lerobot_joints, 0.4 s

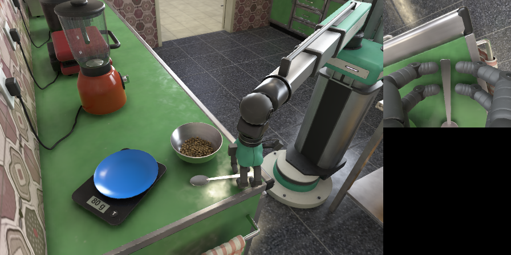R joints -17 178 178 0 -90 -46, 848 250 -3, 0 1 -100, 45 89 1, 22, tips 18 -19 130, 18 19 131, -18 19 130, -18 -19 130. Torso joints 773. Camera 1241 569 598, -42 -63 -65, -83 56 0
{"j1.pos": -17.3, "j2.pos": 178.4, "j3.pos": 178.4, "j4.pos": 0.4, "j5.pos": -90.0, "j6.pos": -45.9, "grip.pos": 18, "thumb_x.pos": 18.4, "thumb_y.pos": -18.9, "thumb_z.pos": 130.3, "index_x.pos": 18.4, "index_y.pos": 19.3, "index_z.pos": 130.5, "middle_x.pos": -18.4, "middle_y.pos": 19.0, "middle_z.pos": 130.4, "ring_x.pos": -18.4, "ring_y.pos": -18.9, "ring_z.pos": 130.3, "t1.pos": 772.9}

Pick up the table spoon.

{"j1.pos": -17.3, "j2.pos": 178.6, "j3.pos": 178.6, "j4.pos": 0.5, "j5.pos": -90.0, "j6.pos": -45.9, "grip.pos": 8, "thumb_x.pos": 18.4, "thumb_y.pos": -12.4, "thumb_z.pos": 130.6, "index_x.pos": 18.4, "index_y.pos": 12.2, "index_z.pos": 130.6, "middle_x.pos": -18.4, "middle_y.pos": 12.0, "middle_z.pos": 130.6, "ring_x.pos": -18.4, "ring_y.pos": -11.9, "ring_z.pos": 130.4, "t1.pos": 772.8}
